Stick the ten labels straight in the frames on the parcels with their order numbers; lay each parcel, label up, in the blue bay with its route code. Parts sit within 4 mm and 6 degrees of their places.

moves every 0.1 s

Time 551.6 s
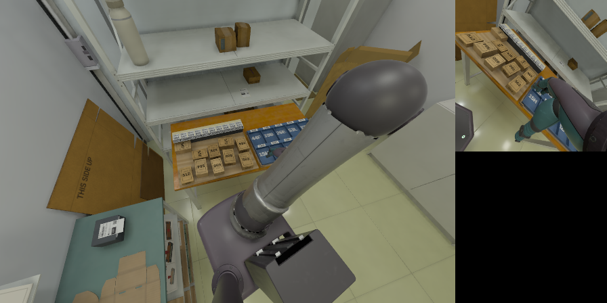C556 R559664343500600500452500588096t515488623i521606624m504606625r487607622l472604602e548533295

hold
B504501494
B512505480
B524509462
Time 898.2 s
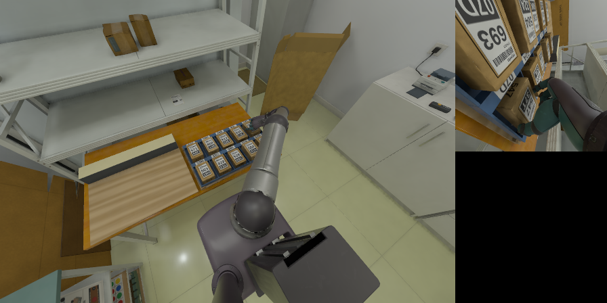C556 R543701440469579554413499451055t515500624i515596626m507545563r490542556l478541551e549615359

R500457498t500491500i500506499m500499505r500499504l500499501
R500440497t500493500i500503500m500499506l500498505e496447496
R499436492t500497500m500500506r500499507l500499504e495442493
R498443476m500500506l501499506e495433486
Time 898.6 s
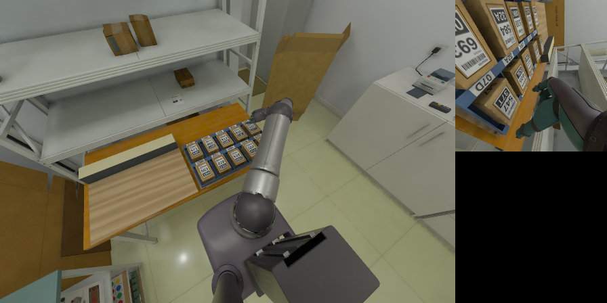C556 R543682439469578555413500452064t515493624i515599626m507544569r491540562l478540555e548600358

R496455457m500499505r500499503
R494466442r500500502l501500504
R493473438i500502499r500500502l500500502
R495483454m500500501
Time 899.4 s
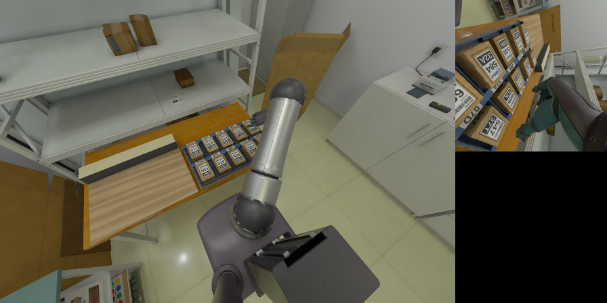C556 R541670418469578554413499451063t515494625i515599626m507543574r490540566l478539559e545571349

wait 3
R499499498
hold
hold
R499499499
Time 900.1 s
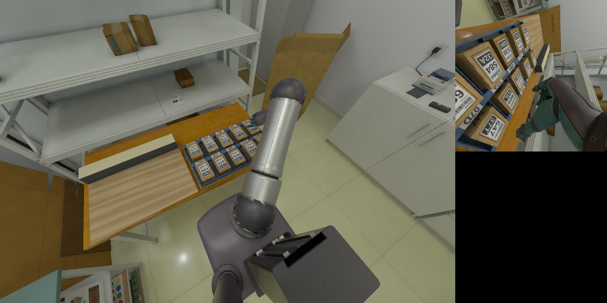C556 R541670417469578554413499451063t515494625i515600626m507543574r490540566l478539559e545571349

hold
hold
hold
hold
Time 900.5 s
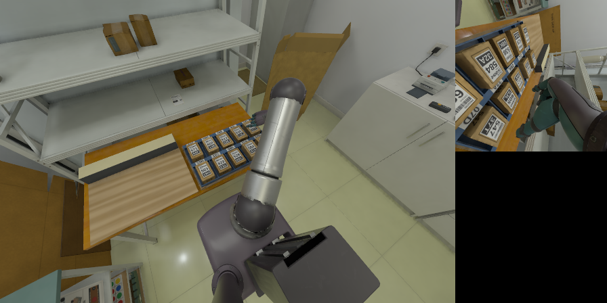C556 R541670418469578554413499451063t515494625i515600626m507543574r490540566l478539559e545571349

hold
hold
hold
hold
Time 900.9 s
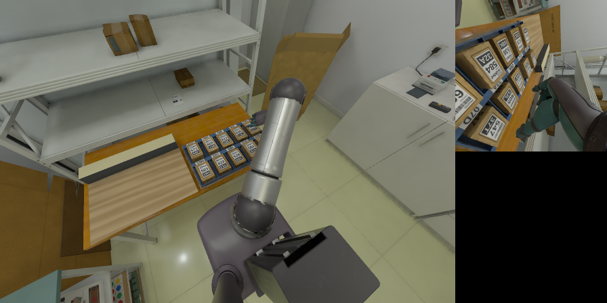C556 R541670418469578554413499451063t515494625i515600626m507543574r490540566l478539559e545571349

done
